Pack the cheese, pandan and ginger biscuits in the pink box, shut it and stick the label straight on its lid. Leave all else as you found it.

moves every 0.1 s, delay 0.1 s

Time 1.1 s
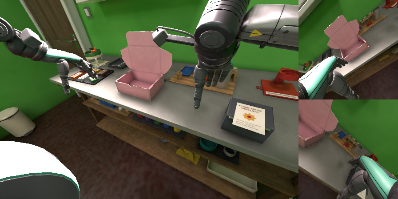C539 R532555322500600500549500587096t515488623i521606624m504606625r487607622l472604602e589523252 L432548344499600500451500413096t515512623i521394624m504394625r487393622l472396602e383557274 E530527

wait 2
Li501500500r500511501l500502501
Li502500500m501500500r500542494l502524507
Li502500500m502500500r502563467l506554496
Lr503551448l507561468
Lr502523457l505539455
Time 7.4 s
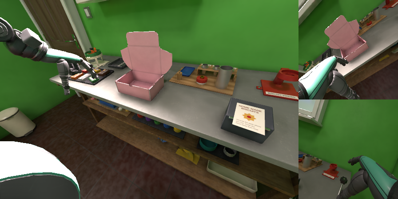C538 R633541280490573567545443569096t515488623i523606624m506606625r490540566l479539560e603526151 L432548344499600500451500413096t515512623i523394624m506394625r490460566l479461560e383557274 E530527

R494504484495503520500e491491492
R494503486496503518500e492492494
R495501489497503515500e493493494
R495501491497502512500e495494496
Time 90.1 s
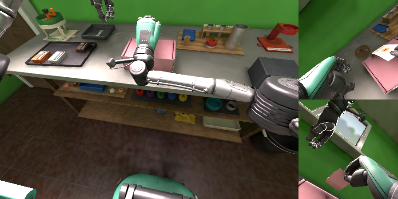C554 R496552371516534593506406533000t515543624i523554625m506552626r490543556l478542551e566553284 L458544384500600500476500403035t515478624i524429625m506429625r490460566l479461560e409534298 E510541

R501518497 L536508509500524500500e522498511
R500517495499500500500 L539508509500525500500
R499515492496500500500 L539507510501525500500
R499514491490500501500e503502498 L540507509501526500500
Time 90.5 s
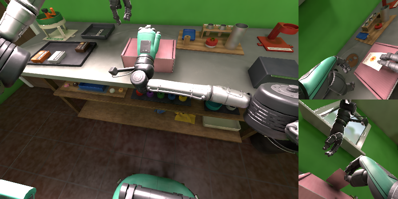C554 R496559369516534593506406533000t515543624i523554625m506552626r490543556l478542551e566557283 L473547387500600499445499417035t515478624i524429625m506429625r490460566l479461560e418533302 E510541

R499514492485500503500e504500499 L540509507500525500500
R499510495484500503500 L542513500500519499500
R499508497486500502500 L542519493501513500500
R499504498492500501500 L533524490501507500500
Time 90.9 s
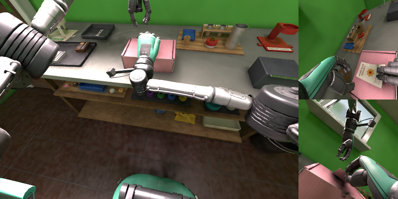C554 R495565366514552584509415551000t515543624i523554625m506552626r490543556l478542551e567558282 L491552389500600499421500438035t515478624i524429625m506429625r490460566l479461560e434531306 E510541

L522528490
L511529493
L503527497
L500520500
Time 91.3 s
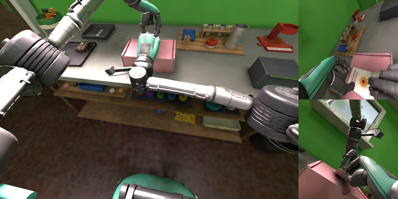C554 R495566366514556582509417555000t515543624i523554625m506552626r490543556l478542551e567558282 L499564386500600500419500442035t515478624i524429625m506429625r490460566l479461560e436538306 E510541

R500499500 L500513500
L500508500
L500506500
hold
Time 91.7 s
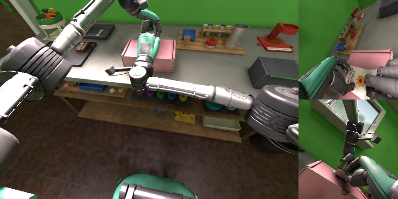C554 R495566366514556582509417555000t515542624i523553625m506552626r490543556l478542551e567558282 L500569386500600500419500441035t515478624i524429625m506429625r490460566l479461560e435542306 E510541

hold
Rt500511496i499495498m500492496 L499505500t500499501
Rt500504499i500498500m500497499
Rt500499500i500501500m500501500
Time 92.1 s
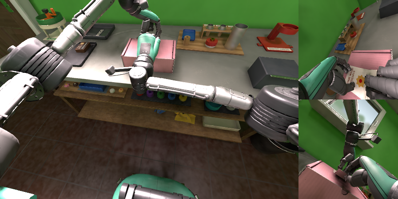C554 R495566366514556582509417555000t515542624i523553625m507552626r490543556l478542551e567558282 L500569386500600500419500441035t515478624i524429625m506429625r490460566l479461560e435542306 E510541

Rt500499500i500501500 Lt499499500
Rt500498500i500502500m499502500
Ri500503500m500503500
Rt500495499i500506500m500507500r500499501l500499501
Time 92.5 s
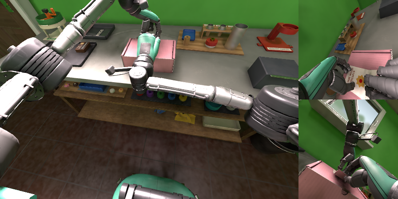C554 R495566366514556582509417555001t515539625i523555625m506554626r490543556l478542551e567558282 L500569386500600500419500441034t515478625i524429625m506429625r490460566l479461560e435542306 E510541

Rt500490499i500509500m500509499r500499502l500500503
Rt500490499i500507501r500498506l500499504
Rt500493499i500503501r500499504l501497504
Rt500496499r500497504l501498505
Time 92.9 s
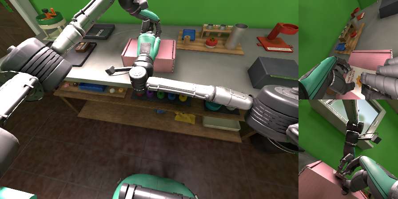C554 R495566366514556582509417555020t515528624i523563625m506563625r490541560l478541554e567558282 L500569386500600500419500441034t515478625i524429625m506429625r490460566l479461560e435542306 E510541

Rt500499499r500498503
Rr500499503
R499498498t500502500l500500502
R499497496 Lm500499501
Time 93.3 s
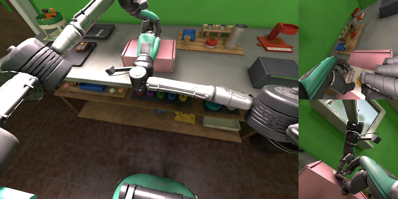C554 R495566366514556582509417555022t515526624i523563626m506564625r490539564l479539559e567558282 L500569386500600500419500441034t515478625i524429625m506429625r490460566l479461560e435542306 E510541

R499496495501500500500t500503500r500501501
R498496493t500503500r500501501
R498496491t500503500r500501501 Lm500499500
R498497491
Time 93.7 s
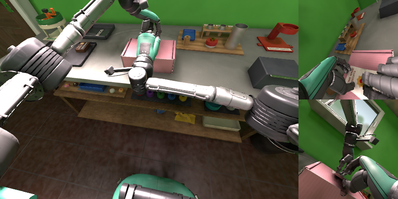C554 R495564364514555582509416554019t515529624i523563626m506564625r490540565l478539560e567558282 L500569386500600500419500441033t515478624i524430625m506430625r490460566l479461560e435542306 E510541

R498498492r500500501
R499499493500500500500
R500499495 Li500498501
R499499496
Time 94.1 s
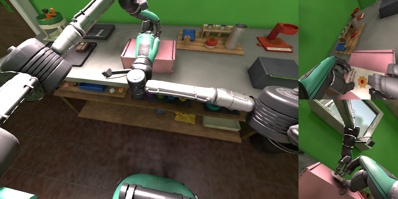C554 R494563361514555583509416554018t516530624i523563626m506564625r490540566l479539560e568558282 L500569386501600500419501442032t515477624i524430625m506429625r490460566l479461560e435542306 E510541

Lt500501500
Li500497501
hold
Li500496500
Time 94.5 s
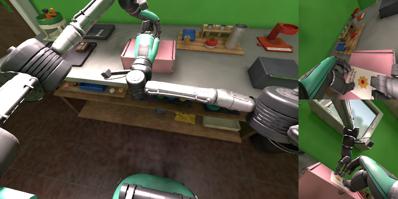C554 R494563360514555583509416554018t516530624i523563626m506564625r490540566l479539560e568559282 L500569386501600500419501442033t514478624i524430625m506428625r490460566l479461560e435542306 E510541

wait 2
R501501501 Li500496501
hold
Lt501500500i501496501m500500501
hold
Lm500501500
R500500501
R499498496 L499502499
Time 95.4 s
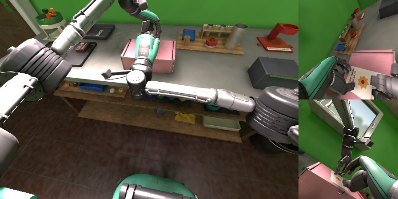C554 R494563360514555583509416554018t516530624i523563626m506564625r490540566l479539560e568559282 L500569386501600501419501442034t515478624i524429625m507429625r490460566l479461560e435542306 E510541

R498494486e503497501 L499496498i500496501m499500500
R502488479499499500500e508495500 L499491491e491496499
R511482477496499500500e516494498 L497488481i499500500
R523479485494500501500e524492495 L495490472i500503499
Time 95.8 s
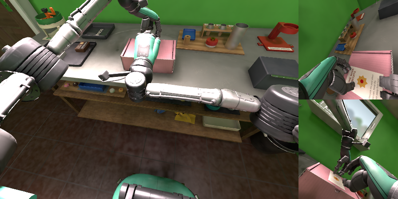C554 R495560354513556582509417555018t516530624i523563626m506564625r490540566l479539560e570557281 L499566383500600500419500441036t515478624i524425626m506429625r490460566l479461560e433542305 E510541

R535481498491500502500e531490493 L495496466m501500500
R543482508489500502500e535489490 L496502471
R545483511489500502500e535488488 L497510482i500501500
R546482511489500502500e532486487 L498512491
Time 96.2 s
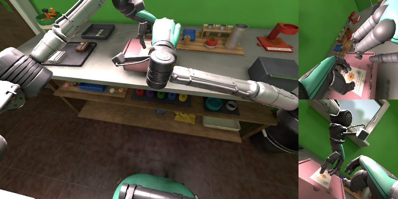C554 R510552353512567574510426566018t516530624i523563626m506564625r490540566l479539560e582554279 L497566371500600501419500441034t515478624i524428625m507429625r490460566l479461560e422545302 E510541

R546482511489500501500e530486486 L499512496
R541484509490500501500e525488488 L500507499
R532487507492500501500e518490490
R521492505495500501500e511494494 L500498500
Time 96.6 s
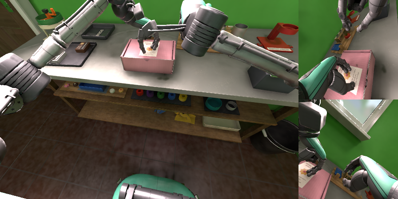C554 R528546357510577563512436576018t516530624i523563626m506564625r490540566l479539560e595548273 L497569369500600501419501441034t515478624i524429625m507429625r490460566l479461560e419547301 E510541

Re505496497 L500489499
R502500501 L497478499500499500500
L491468499501497499500
L480469499502495498500
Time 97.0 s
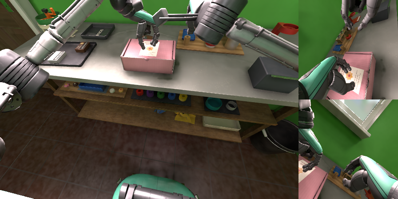C554 R532544358509579560512439578018t516530624i523563626m506564625r490540566l479539560e598546271 L496563369500600500420500440034t515478624i524429625m507429625r490460566l479461560e420545301 E510541

L467473500504492496500
L457478502505489495500
L453481501505487495500
L453481501505487495500
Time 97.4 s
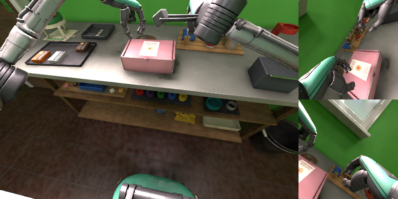C554 R532544358509579560512439578018t516530624i523563626m506564625r490540566l479539560e598546271 L481552370506600507429509431034t515478624i524429625m507429625r490460566l479461560e410543298 E510541

R500499499 L453480501505488495500e468495478
L458483501504490495500e472494479
L467486500503491496500
L479492500502494498500
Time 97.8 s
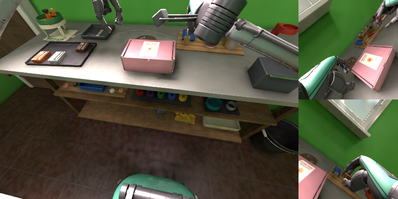C554 R532544358509579561512439578018t516530624i523563626m506564625r490540566l479539560e598546271 L463545370511598515442519421034t515478624i524429625m507429625r490460566l479461560e397542289 E510541

L491496501
hold
hold
hold
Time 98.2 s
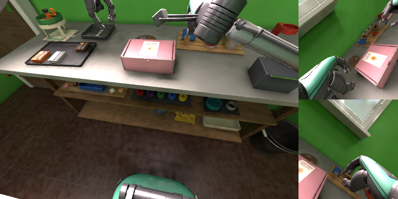C554 R532544358509579560512439578018t516530624i523563626m506564625r490540566l479539560e598546271 L459543371512598517445521419034t515478624i524429625m507429625r490460566l479461560e394541286 E510541

hold
hold
hold
hold
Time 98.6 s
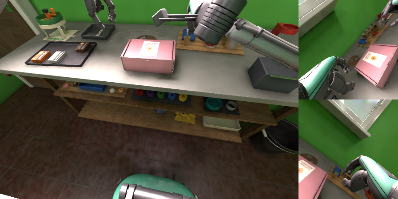C554 R532544358509579561512439578018t516530624i523563626m506564625r490540566l479539560e598546271 L459543371512598517445521419034t515478624i524429625m507429625r490460566l479461560e394541286 E510541

hold
R500499499
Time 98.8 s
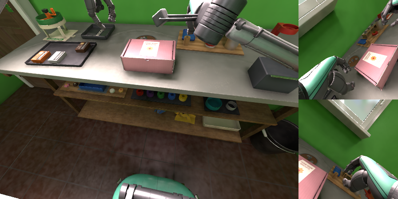C554 R532544358509579561512439578018t516530624i523563626m506564625r490540566l479539560e598546271 L459543371512598517445520419034t515478624i524429625m507429625r490460566l479461560e394541286 E510541

done
